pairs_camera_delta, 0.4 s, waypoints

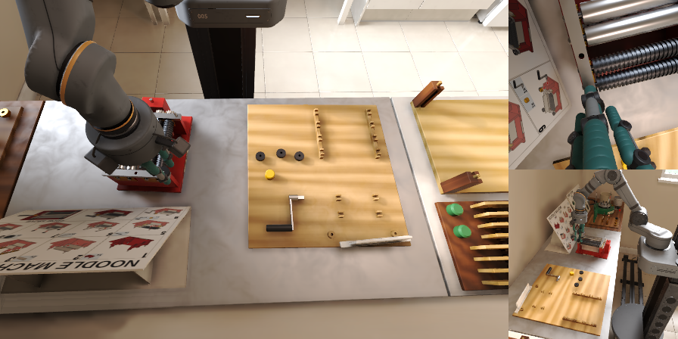R -209 3 546, -2 38 92, -46 -82 33, 33. Base. Camera 632, 2 -38 -93

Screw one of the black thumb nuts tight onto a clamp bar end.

position x=+0 y=-1 z=+0 rotation rx=+1.5 ry=-19.2 rz=-46.7 | base forward=+0 left=-1 turn_left=+0.0
